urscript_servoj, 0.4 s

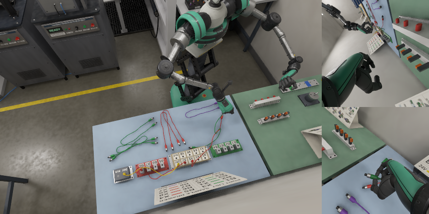R joints 55 71 -76 113 44 -42 66, 477 -242 963, 2 25 -97, 100 -8 0, 1, tips 18 37 106, 18 61 107, 6 45 62, -10 43 56, -22 42 51. L joints 67 38 -83 57 -8 48 -9, 661 119 1059, 85 -49 -18, 50 87 1, 15, tips 17 -26 106, 18 -67 107, 6 -43 74, -10 -40 66, -21 -39 60. Torso joints 381. Base. Camera 636 -903 2021, -38 27 -88, 62 78 -3
servoj([0.9558, 1.2468, -1.3323, 1.9693, 0.7759, -0.7405, 1.1561]) # right
rq_move(253) # right
set_thumb([0.018, 0.037, 0.106]) # right
set_index([0.018, 0.061, 0.107]) # right
set_middle([0.006, 0.045, 0.062]) # right
set_ring([-0.010, 0.043, 0.056]) # right
set_little([-0.022, 0.042, 0.051]) # right
servoj([1.1756, 0.6648, -1.4495, 0.9866, -0.1335, 0.8343, -0.1609]) # left
rq_move(216) # left
set_thumb([0.017, -0.026, 0.106]) # left
set_index([0.018, -0.067, 0.107]) # left
set_middle([0.006, -0.043, 0.074]) # left
set_ring([-0.010, -0.040, 0.066]) # left
set_little([-0.021, -0.039, 0.060]) # left
set_torso([0.381])
set_base([0.000, 0.000, 0.0000])

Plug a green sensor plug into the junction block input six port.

servoj([1.0962, 1.0324, -1.3047, 1.9786, 0.8040, -1.0373, 1.0041]) # right
rq_move(255) # right
set_thumb([0.019, 0.047, 0.100]) # right
set_index([0.020, 0.051, 0.102]) # right
set_ring([-0.010, 0.044, 0.055]) # right
set_little([-0.021, 0.041, 0.052]) # right
rq_move(215) # left
set_index([0.017, -0.068, 0.107]) # left
set_middle([0.006, -0.043, 0.075]) # left
set_base([0.000, 0.000, 0.0004])
